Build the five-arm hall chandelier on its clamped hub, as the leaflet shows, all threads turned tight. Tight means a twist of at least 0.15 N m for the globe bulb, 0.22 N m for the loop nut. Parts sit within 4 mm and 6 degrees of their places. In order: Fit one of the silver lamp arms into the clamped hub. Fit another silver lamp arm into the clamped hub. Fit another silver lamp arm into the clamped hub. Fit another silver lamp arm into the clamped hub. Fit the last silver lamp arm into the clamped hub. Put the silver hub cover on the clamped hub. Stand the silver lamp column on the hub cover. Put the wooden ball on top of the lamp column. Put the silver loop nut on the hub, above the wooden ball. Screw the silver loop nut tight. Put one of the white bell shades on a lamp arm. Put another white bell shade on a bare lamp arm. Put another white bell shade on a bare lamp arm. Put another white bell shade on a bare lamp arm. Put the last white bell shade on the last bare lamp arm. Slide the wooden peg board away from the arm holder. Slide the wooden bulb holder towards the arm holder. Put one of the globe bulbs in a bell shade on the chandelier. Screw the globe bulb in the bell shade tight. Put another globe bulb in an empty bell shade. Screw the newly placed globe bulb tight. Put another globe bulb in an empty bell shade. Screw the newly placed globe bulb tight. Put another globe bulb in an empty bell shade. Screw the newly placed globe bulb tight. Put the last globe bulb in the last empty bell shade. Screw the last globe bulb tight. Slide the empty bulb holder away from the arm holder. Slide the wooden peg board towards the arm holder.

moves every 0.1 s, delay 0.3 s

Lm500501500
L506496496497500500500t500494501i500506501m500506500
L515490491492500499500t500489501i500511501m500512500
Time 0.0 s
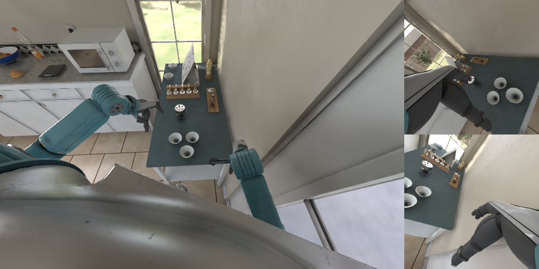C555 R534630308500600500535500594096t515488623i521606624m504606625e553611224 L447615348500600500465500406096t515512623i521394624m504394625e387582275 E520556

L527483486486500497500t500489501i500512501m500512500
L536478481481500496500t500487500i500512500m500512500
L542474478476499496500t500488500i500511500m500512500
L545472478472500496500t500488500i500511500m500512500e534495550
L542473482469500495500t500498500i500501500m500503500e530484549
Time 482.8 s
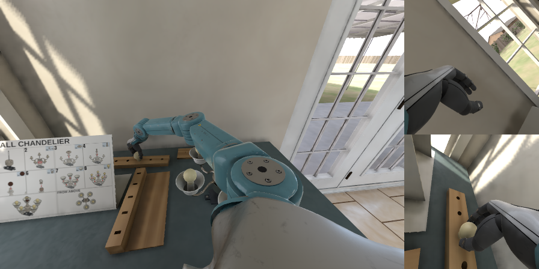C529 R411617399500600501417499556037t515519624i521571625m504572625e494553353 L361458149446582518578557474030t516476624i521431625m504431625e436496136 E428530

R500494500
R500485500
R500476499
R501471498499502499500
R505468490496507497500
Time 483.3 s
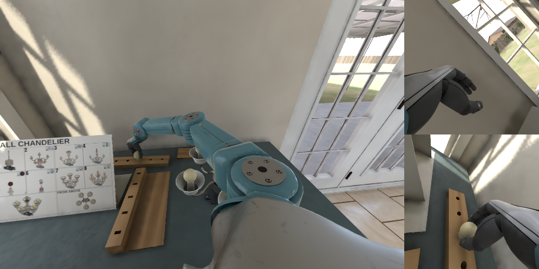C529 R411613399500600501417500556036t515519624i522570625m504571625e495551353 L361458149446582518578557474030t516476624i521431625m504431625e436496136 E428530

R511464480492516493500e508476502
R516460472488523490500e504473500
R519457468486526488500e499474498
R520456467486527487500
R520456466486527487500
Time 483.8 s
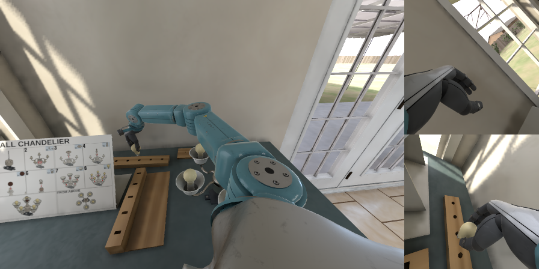C529 R416594389509599487435516574036t515519624i522570625m504571625e498541355 L361458149446582518578557474030t516476624i521431625m504431625e436497136 E428530

R519456464485527487500
R517459462485527486500
R511465462489527489500
R506473462497525492500e493483492
R502480463508523496500
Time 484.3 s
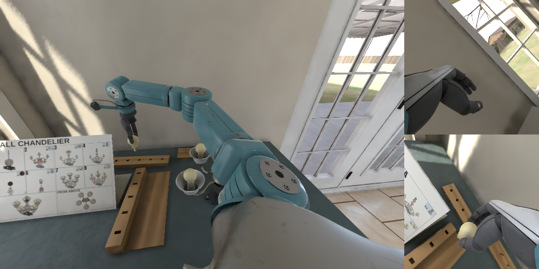C529 R426573372516590459477544587036t515519624i522570625m504571625e494530352 L361458149446582518578557474030t516476624i521431625m504431625e436496136 E428530

R499485465519520499500e499480493
R496490467525518501500e495476489
R494492468526517502500e488470482
R494495472522515502500e483473479
R495497478517512502500e482480480
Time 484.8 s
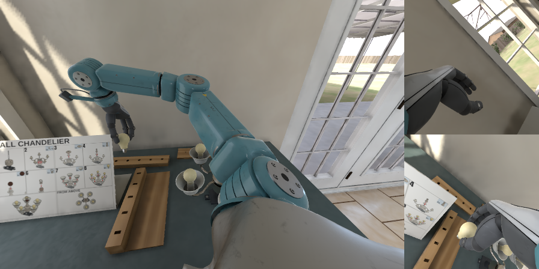C529 R426563352503597478519521596036t515519624i522570625m504571625e492520348 L361458149446582518578557474030t516476624i521431625m504431625e436496136 E428530

R496499486511508501500e486490486
R498499494505504500500e492498494
hold
hold
hold
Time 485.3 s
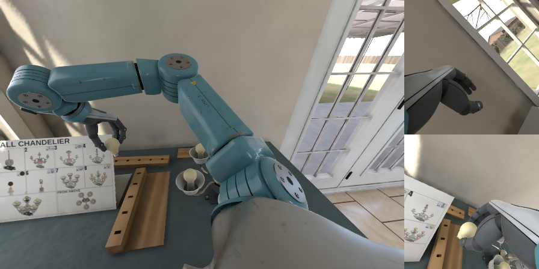C529 R424562345500600501534500594036t515519624i522570625m504571625e485512340 L361458149446582518578557474030t516476624i521431625m504431625e436496136 E428530

hold
B496497498
B488493495
B479488492
B471483489
Rt500518496m501494498 B464478486
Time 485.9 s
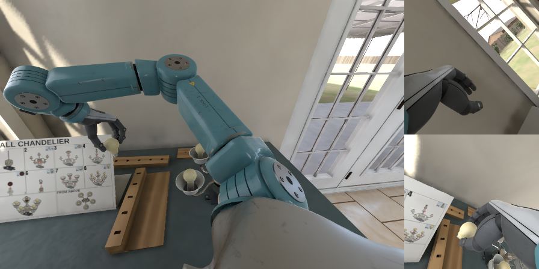C529 R424562345500600500534500594036t515519624i522570625m504571625e487512341 L361459149446582518578557474030t516476624i521431625m504431625e438496136 E428530

B458475483
B452472481
B448469480
B445468479
B443467477
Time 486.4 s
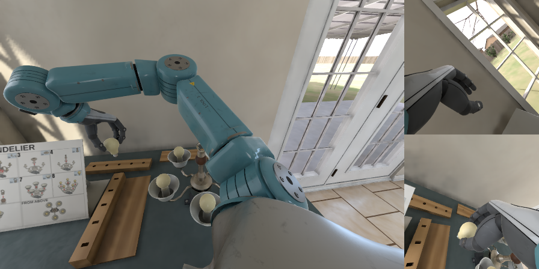C529 R424562345500600500534500594036t515519624i522570625m505571625e490512341 L361458149446582518578557474030t516476624i521431625m504431625e439496137 E428530

B442466477
B442466477
B444468478
B448470479
B452472481
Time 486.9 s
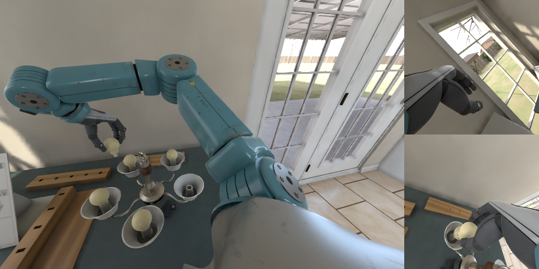C529 R424562345500600500534500594036t515519624i522570625m505571625e490512341 L361458149446582518578557474030t516476624i521431625m504431625e439496137 E428530

B457475483
B464478486
B471482489
B479487492
Rt502517496 B487492494
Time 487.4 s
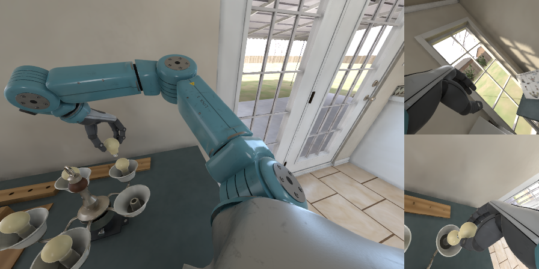C529 R423562345500600500534500594036t515519624i522570625m505571625e485512340 L361458149446582518578557474030t516476624i521431625m504431625e436496135 E428530

hold
hold
hold
hold
hold
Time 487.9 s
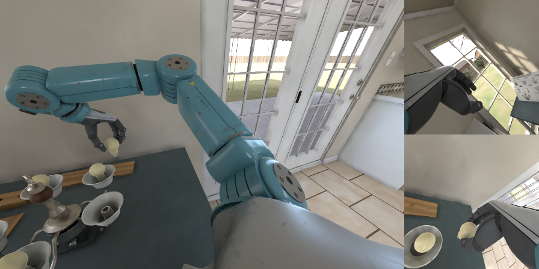C529 R424562345500600500534500594036t515519624i522570625m505571625e485512340 L361458149446582518578557474030t516476624i521431625m504431625e436496135 E428530

hold
hold
E502500
E517500
E546499
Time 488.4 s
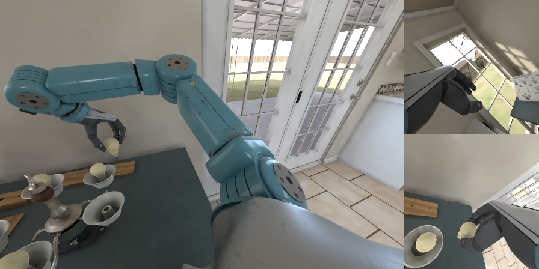C529 R424562345500600500534500594036t515519624i522570625m505571625e485512340 L361458149446582518578557474030t516476624i521431625m504431625e436496136 E428530

E580498
E609497
E628497
E632497
E622497
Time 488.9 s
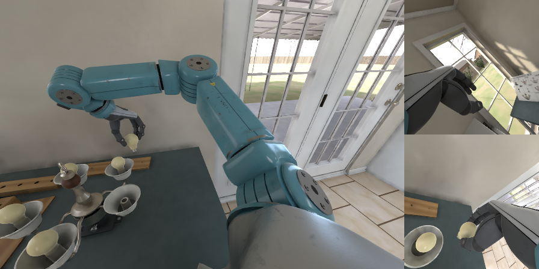C529 R451562359500600500554500584036t515519624i522570625m505571625e510512341 L347458181451582530570557458030t516476624i521431625m504431625e418497152 E441529

E597498
E562499
Rt502517497
hold
hold
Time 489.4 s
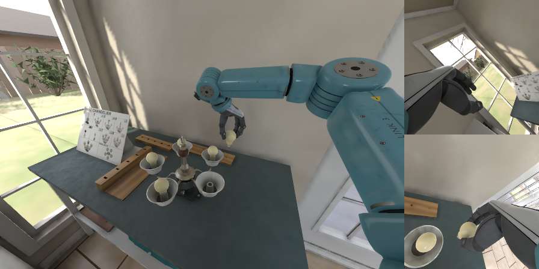C528 R540563361500600500593500535036t515519624i522570625m505571625e576513312 L350459281479582553531557424030t516476624i521431625m504431625e389497216 E478528

hold
hold
hold
R497501496500492500500
R493503493500483500500
R490504489500474500500
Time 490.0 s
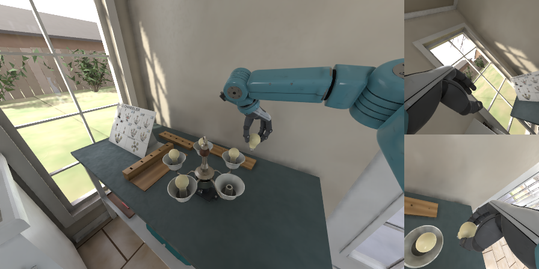C528 R549563358500600500596500529036t516519624i522570625m505571625e582513306 L355459292482582555526557422030t516476624i521431625m504431625e389497223 E482528

R489504487500469500500
R488505486500467500500e523503490
R488505486500467500500e523503489
R487505486500466500500e523505489
R487506486500466501500e522509490
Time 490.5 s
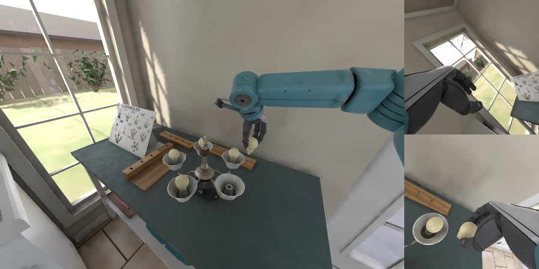C528 R544565353500600500573499569036t516519624i522570625m505571625e591514303 L355459292482582555526557422030t516476624i521431625m504431625e389497223 E482528

R488506486499466501500e524511489
R488505485499466500500
R487505485500466500500
R487506485500466500500
R488505486500466500500
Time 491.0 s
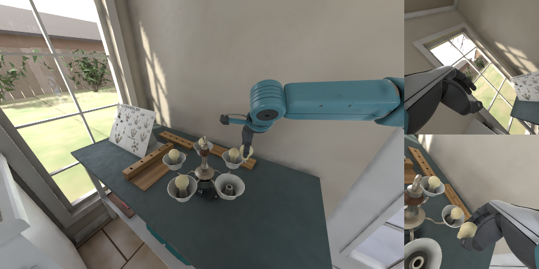C528 R536568344500600500512500599036t516519624i522570625m505571625e602518297 L355459292482582555526557422030t516476624i521431625m504431625e389497223 E482528

R488505486500466500500
R488506486499466501500e514512491
R488506486499466501500e510507492
R488505486500466500500e507509496
R488505486500466500500e504509499
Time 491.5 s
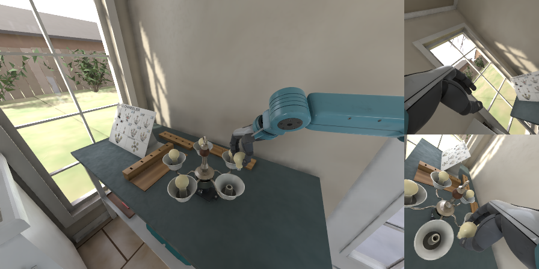C528 R530571337500600500452500588036t516519624i522570625m505571625e611525292 L355459292482582555526557422030t516476624i521431625m504431625e389497223 E482528

R489508488500468500500e501506501
R490511490500473500500
R494516493500484500500
R498520497500494500500
R500514499
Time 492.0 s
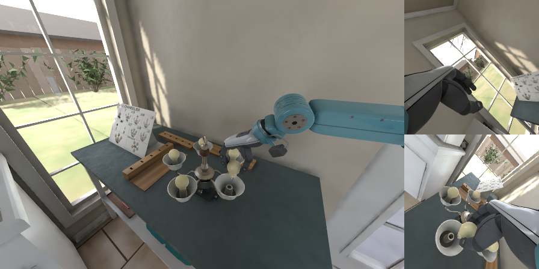C528 R524575331500600500415500552036t516519624i522570625m505571625e613529292 L355459292482582555526557422030t516476624i521431625m504431625e388497223 E482528

R500505500
hold
hold
hold
hold
hold
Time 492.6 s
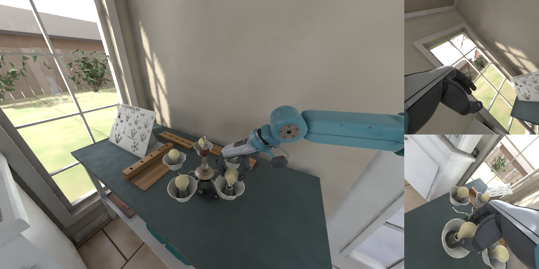C528 R524580330500600500412500548036t516519624i522570625m505571625e613531293 L355459292482582555526557422030t516476624i521431625m504431625e388497223 E482528

R499503501
R499506501499500499500
R499507501
R500507501i499489497m500494499
R500506500
R500506500
hold
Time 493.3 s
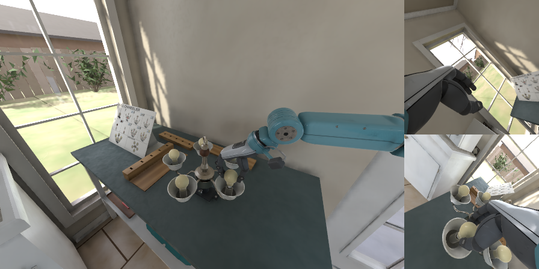C528 R523583330501600499412501548036t516519624i522570625m505571625e612531294 L355459292482582555526557422030t516476624i521431625m504431625e388497223 E482528

hold
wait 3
R500502501500518500500t501520496i499488497
R501502501500536500500
R501502501500546500500
R501502501500551500500
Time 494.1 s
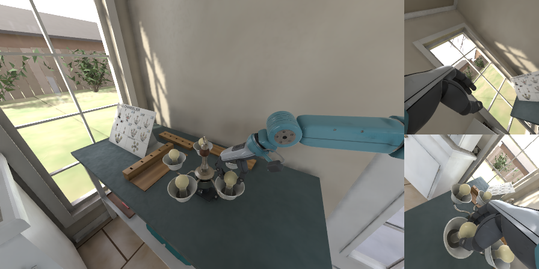C528 R523584330501600499414501550036t516519624i521570625m505571626e612532294 L355459292482582555526557422030t516476624i521431625m504431625e388497223 E482528

R501502502500554500500
R501502502500555500500e457478525
R502502501500556500500
R502502501500557500500
R502502501500557499500e448489519
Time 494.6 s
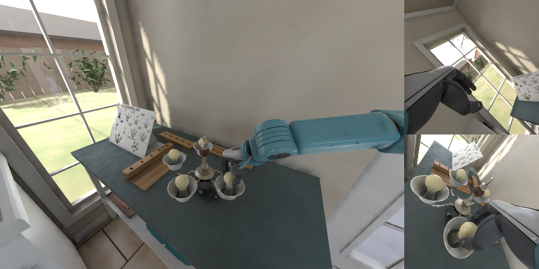C528 R523584331499600499492501600036t516519624i521570625m505571626e599524303 L355459292482582555526557422030t516476624i521431625m504431625e389497223 E482528

R502502500500557499500e448482511
R502502500500557499500e451476503
R503502500500557499500e458483501
R502501499500547499500e469490500
R502501500500525499500
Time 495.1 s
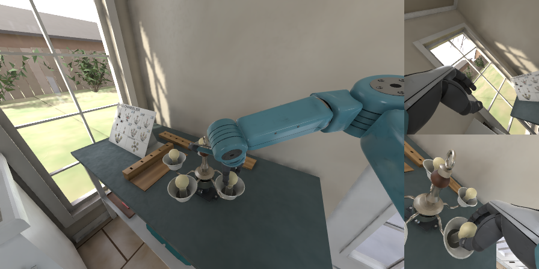C528 R524584331498600500574501567036t516519624i521570625m505571626e573515310 L355459292482582555526557422030t516476624i521431625m504431625e389497223 E482528

R501501500500508500500
hold
hold
Rt501517497i499491498m500495499
R501501500500501500500t500506499i500496499m500498499
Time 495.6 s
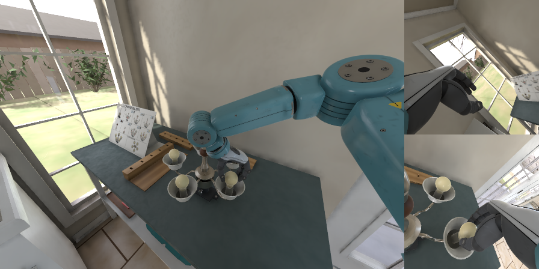C528 R524584331499600500598501520036t515519624i521570625m505571626e565512310 L355459292482582555526557422030t516476624i521431625m504431625e389497223 E482528

Rt500499500i500501500m500501500
R501501500500497500500t500499500
R501501500498478503500t500499500i500502500m500502500
R500501501497456507500t500499500i500503500m500503500e534498493
R500500502495446508500t500496500i500506500m500507500
R499499501493444507500t500494500i500508500m500508500
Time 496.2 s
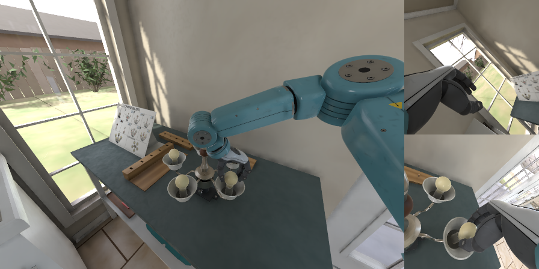C528 R525584331496600498592504540041t516516624i521572625m504572625e568512309 L355459292482582555526557422030t516476624i521431625m504431625e389497223 E482528

R498499501492444506500t500496500e547512488
R497500501491444504500t500499500
R497500501490445502500t500501500
R498500501490445500500t500502500e521515494
R498500501490444498500
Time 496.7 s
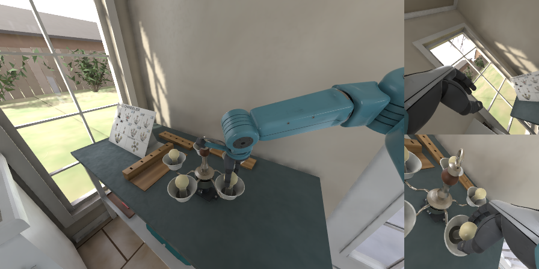C528 R523584331497598478514522596054t515511624i521580625m504581626e591517304 L355459292482582555526557422030t516476624i521431625m504431625e388497223 E482528

R497500499491444496500
R497500498492444494500
R497501498494444493500e486505510
R498501497497444495500
R499500496499444498500e492505506
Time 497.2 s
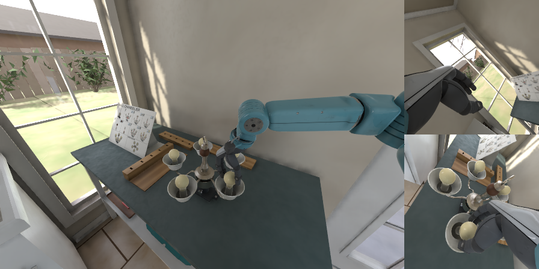C528 R523584331530592475430539560052t515513624i521580625m504581625e595523304 L355459292482582555526557422030t516476624i521431625m504431625e389497223 E482528

R500500496500444500500e494506505
R501500496500444500500e493506505
R501500496500444500500e491508506
R502500497500444500500e493506505
R503500497500445499500
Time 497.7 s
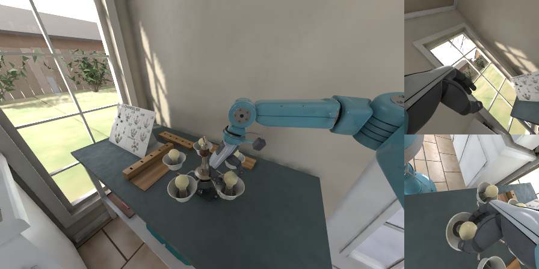C528 R523584330541591509411542481052t515513624i521580625m504581625e590526308 L355459292482582555526557422030t516476624i521431625m504431625e389497223 E482528

R503500498500445499500
R503500499500444500500e493504504
R504501500500444500500
R505500500500445500500e496502502
R504500501500445500500e498501501
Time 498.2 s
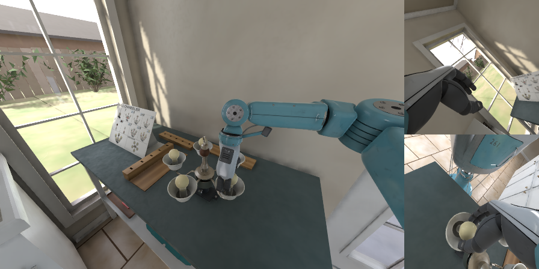C528 R524584330510591541478542412052t515513624i521580625m504581625e587529310 L355459292482582555526557422030t516476624i521431625m504431625e389497223 E482528

R503500501500444500500e498501501
R503501502500444500500
R503500503500445500500e503501499
R502500503500448500500
R501500502501467499500
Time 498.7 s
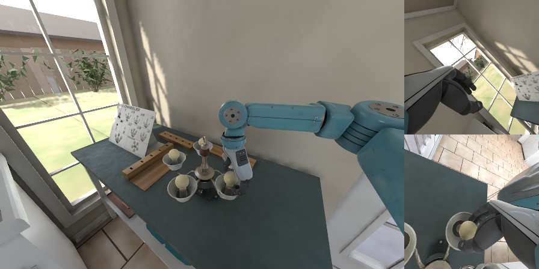C528 R524584330470591530563542434052t515513624i521580625m504581625e587531311 L355459292482582555526557422030t516476624i521431625m504431625e389497223 E482528

R500500501500487500500
R500500500500498500500
hold
R500500500
Rt500505500i500495500m500495500
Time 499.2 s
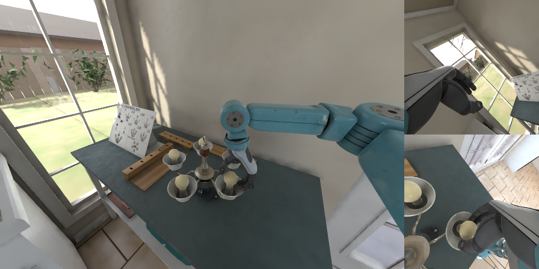C528 R524584330461591516583542464052t515513624i521580625m504581625e588531311 L355459292482582555526557422030t516476624i521431625m504431625e389497223 E482528

R500500501500501500500
Rm500495500
Rt500504500i500496500m500495500
Rt500504500i500496500m500495500
Rt499504500i500496500m500495500
Rt499501500i500501500m500495500
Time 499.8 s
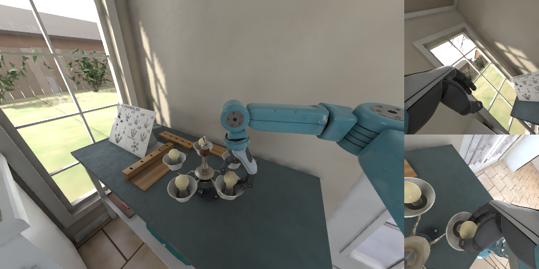C528 R524584330462591517583542463043t516517625i521575625m504576625e587531311 L355459292482582555526557422030t516476624i521431625m504431625e389497223 E482528

Rt500504499i500498500m500499499
R499499499500513500500t501512498i499493499m500497499
R499500498500534500500t501518496i499489498m500495498
R498500497500550500500t501513497i499492498m500495498e496497501
R497500497500556500500t502514497i500491498m500493498
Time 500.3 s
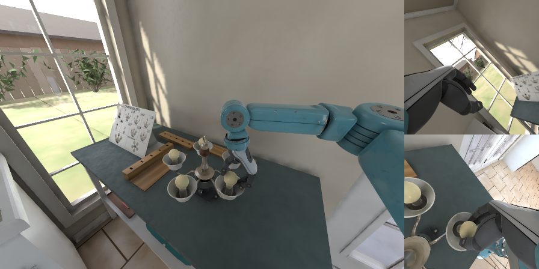C528 R524584330464591522577542452037t515521624i521573625m504572626e587531311 L355459292482582555526557422030t516476624i521431625m504431625e389497223 E482528

R497500497500557500500t502515497i500490498e500495499
R496500498500557500500t502517496i500489498
R496500499500558500500t502519496i499488498m500493498
R496500501500558501500t502520495m500492498e503497498
R496500502500557501500i499488497e506494496
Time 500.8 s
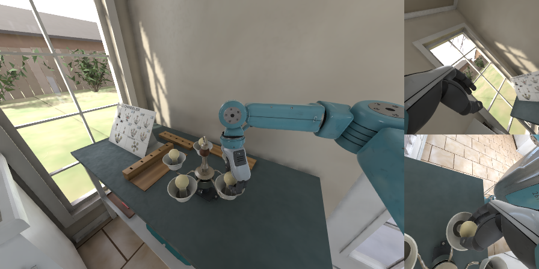C528 R524584330500591542501542409035t515521624i522572625m504571625e586530311 L355459292482582555526557422030t516476624i521431625m504431625e389497223 E482528

R496500502500557500500
R497500503500557500500
R497500504500558500500e508495495
R498499504500558501500e508492493
R499500504500557501500e507492494
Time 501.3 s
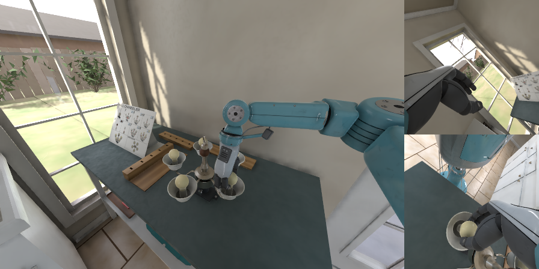C528 R524584330534590525427543446035t516522624i522572625m504571625e589528309 L355459292482582555526557422030t516476624i521431625m504431625e389497223 E482528

R500500505500557500500e507492494
R500500505500557500500e506491494
R501500504501558500500
R502500504501558500500
R503500504500558500500
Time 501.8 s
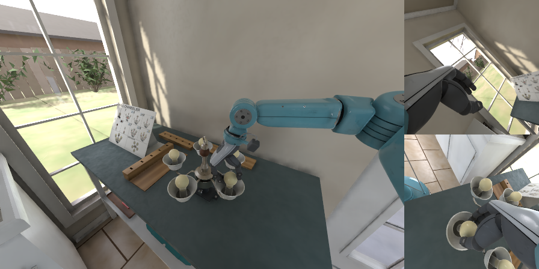C528 R523585331539590483417543536035t516521624i522572625m504571625e592524306 L355459292482582555526557422030t516476624i521431625m504431625e388497223 E482528

R504499503500557501500e499490496
R504499502500557500500e499488496
R504500501501558500500e495489498
R504500501501558500500e494490499
R504500500500558500500e492491500
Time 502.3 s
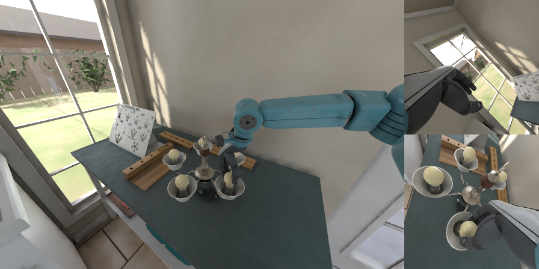C528 R524585331505590458489543590035t516521624i522572625m504571625e593519304 L355459292482582555526557422030t516476624i521431625m504431625e389497223 E482528

R504500499500558500500e489491501
R504500498500557499500e489491501
R503499497500557499500e489491501
R503500497499558500500
R502500497499546500500
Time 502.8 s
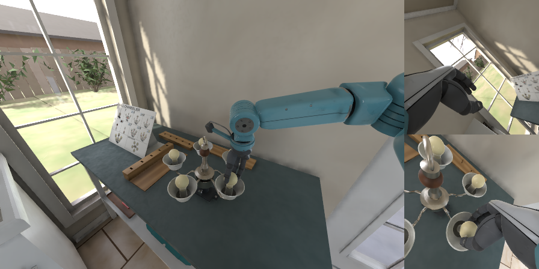C528 R524585331466591475572542555035t515521624i522572625m504571625e589515304 L355459292482582555526557422030t516476624i521431625m504431625e389497223 E482528

R501499498500523499500
hold
hold
R501499500499500500500
hold
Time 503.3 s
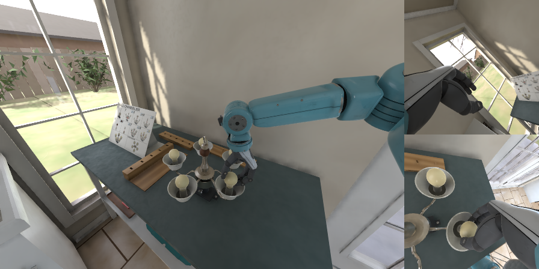C528 R524585331458591500591542503035t515521624i522572625m504571625e586513305 L355459292482582555526557422030t516476624i521431625m504431625e389497223 E482528

Rt502515497i499491498m501495498
Rt501505499i500497499m500498499
Rt500499500i500501500m500501500
R501500500499500500500t500499500i500501500m500501500
R500500500499497500500t500499500i500502500m500502500
R500500501500477500500t500498500i500502500m500502500e503501499
R499500503500455500500t500495500i500506500m500507500
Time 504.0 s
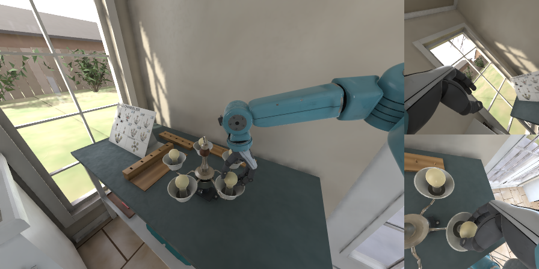C528 R524585331458591499591542502039t514519624i522573625m504572625e586513305 L355459292482582555526557422030t516476624i521431625m504431625e389497223 E482528

R498500504500444500500t500493500i500506500m500508500e510505498
R497500503500442500500m500506500e509507499
R496500502500442500500t501498500
R496500501500443500500
R496500501500443500500e507508500
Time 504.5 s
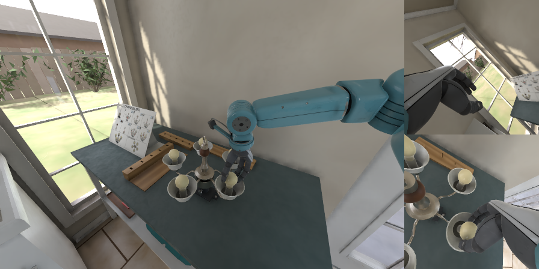C528 R524585331469591471565542563052t514513624i522579625m504580626e589515304 L355459292482582555526557422030t516476624i521431625m504431625e389497223 E482528

R496500500500443500500e506507500
R496500499500442500500e504508501
R496500498500442500500e503509502
R497500498500443500500e501509503
R498500497500443500500
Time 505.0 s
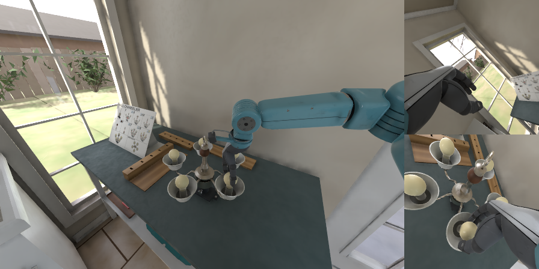C528 R523585331515591460470542585052t515513624i522580625m504581626e593520305 L354459292482582555526557422030t516476624i521431625m504431625e388497223 E482528

R498500496500443500500
R498500496500442500500e495507505
R499500496500442500500e494506505
R500500496500442500500e494506505
R502500496500443500500e493507505
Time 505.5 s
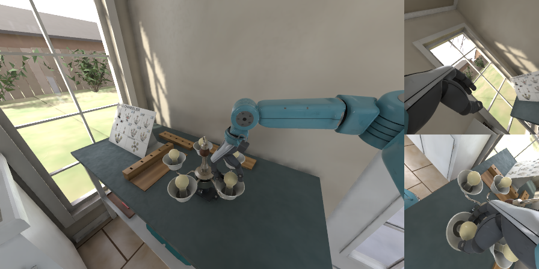C528 R523585330542591493411542517052t515513624i522580625m504581626e592525307 L355459292482582555526557422030t516476624i521431625m504431625e389497223 E482528

R502500497500443500500e493506505
R503501497500443500500
R503500498500442499500
R504500498500442499500e493503504
R504500499500443500500e495500502
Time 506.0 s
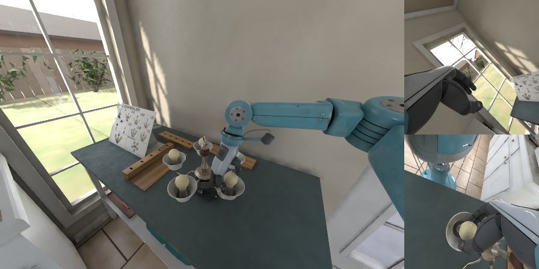C528 R523585330530591529434542438052t515513624i522580625m504581626e589528309 L355459292482582555526557422030t516476624i521431625m504431625e389497223 E482528

R504500500500443500500e495500502
R504500501500443500500
R504500502500443500500
R503500502500443500500e501502500
R503500502501442499500
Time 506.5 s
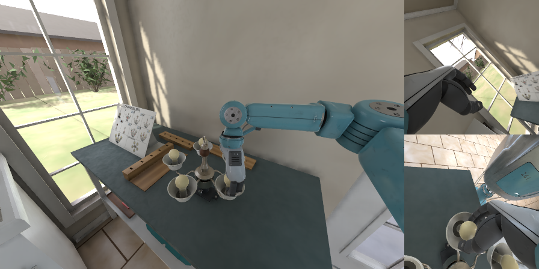C528 R524585330490591541521542412052t515513624i522580625m504581626e586530311 L355459292482582555526557422030t516476624i521431625m504431625e389497223 E482528

R502500503501446499500
R501500502500466500500
hold
R500500500500498500500
hold
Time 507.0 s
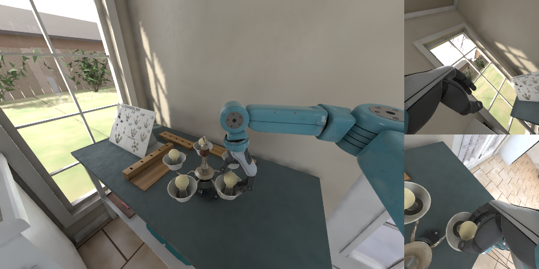C528 R524585330462591518583542463052t515513624i522580625m504581626e588532311 L355459292482582555526557422030t516476624i521431625m504431625e388497223 E482528

hold
R500500500499501500500t500506500i500495500m500495500
hold
Rm500495500
Rt500504500i500496500m500495500
